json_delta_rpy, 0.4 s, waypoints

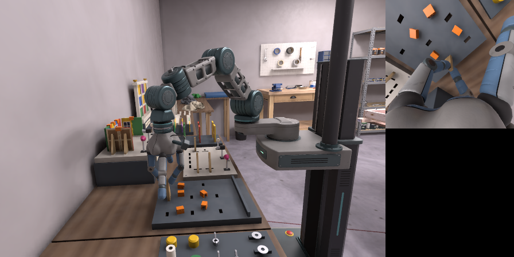R 544 351 77, 0 1 -100, 100 5 0, 5, tips 0 -11 158, 124 0 138, 0 13 159, -124 0 139. Base. Camera 421 988 402, 5 -97 -24, -100 -4 -5

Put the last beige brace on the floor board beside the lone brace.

{"arm": {"position": {"x": -1.7, "y": -7.3, "z": 32.4}, "grip": 0.00, "thumb": {"thumb_x": 0.0, "thumb_y": 26.0, "thumb_z": -19.5}, "index": {"index_x": -8.1, "index_y": 0.0, "index_z": 7.0}, "middle": {"middle_x": 0.0, "middle_y": -40.0, "middle_z": -32.9}, "ring": {"ring_x": 7.0, "ring_y": 0.0, "ring_z": 6.0}}}
